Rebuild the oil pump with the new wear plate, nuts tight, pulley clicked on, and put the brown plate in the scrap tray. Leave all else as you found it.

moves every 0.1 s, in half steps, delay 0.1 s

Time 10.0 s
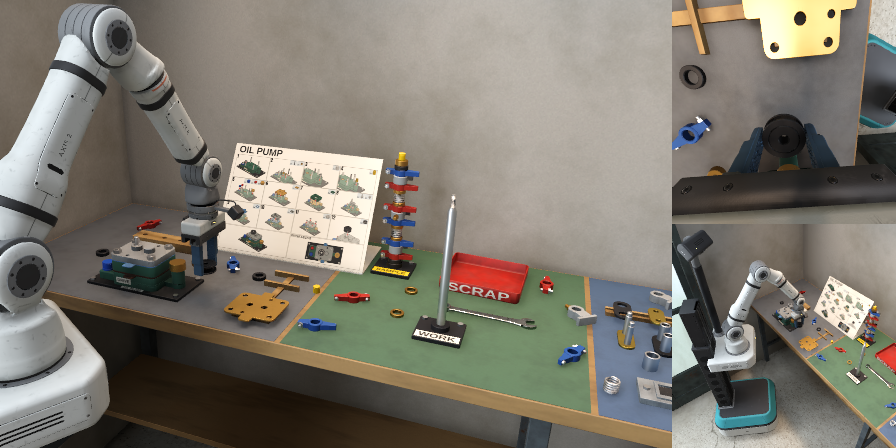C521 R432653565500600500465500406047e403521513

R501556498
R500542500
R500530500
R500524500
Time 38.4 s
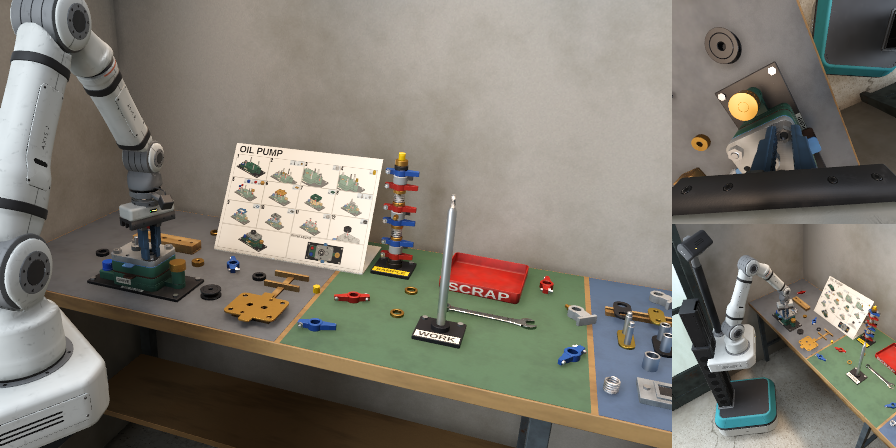C521 R399645567500600500443500418016e386515509

R501500498501378498500
R501500498501378498500
R501500498501378498500
R501500498501376498500
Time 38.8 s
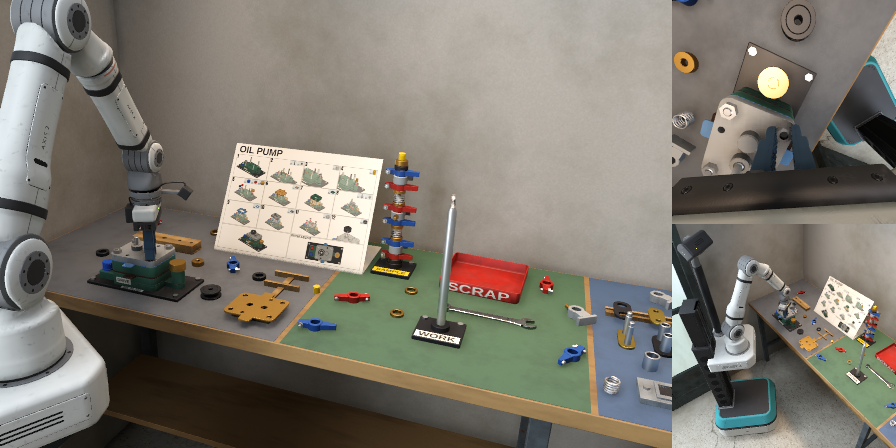C521 R399645567500600500525500403016e385515509

R501500498500376500500
R500500500500386500500
R500500500500426500500
hold
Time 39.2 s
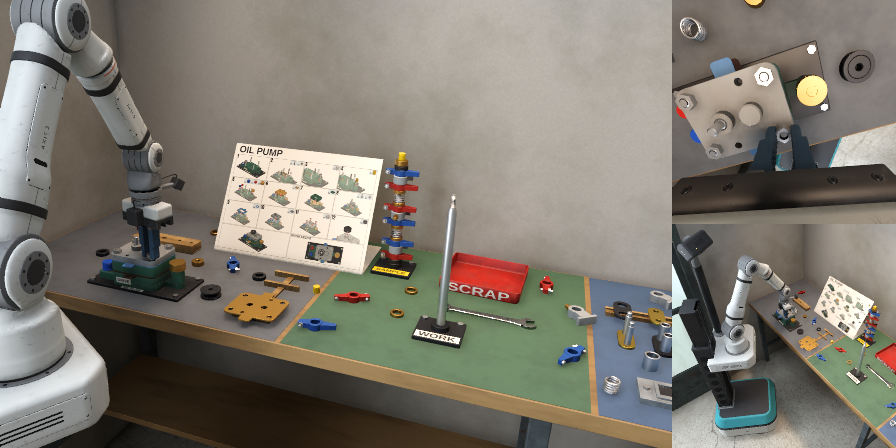C521 R399645567500600500588500453016e385515509

hold
R500500500502500501500
hold
hold
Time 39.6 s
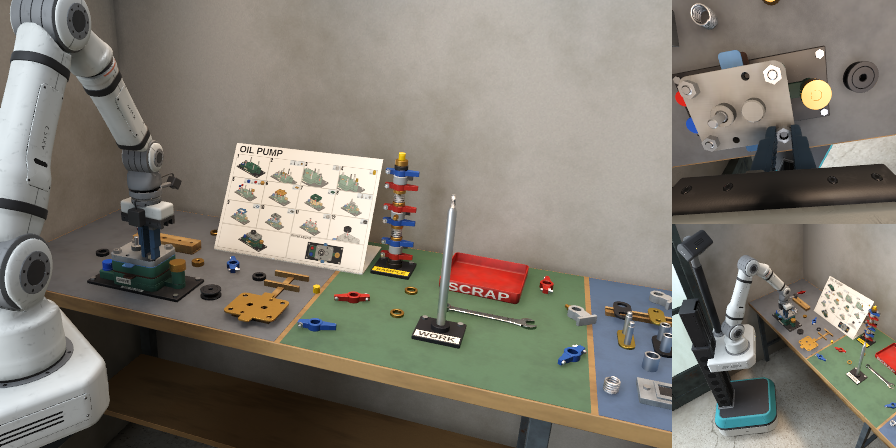C521 R399645567500600500591500458016e385515509

R500500500500500500510
hold
hold
hold
hold
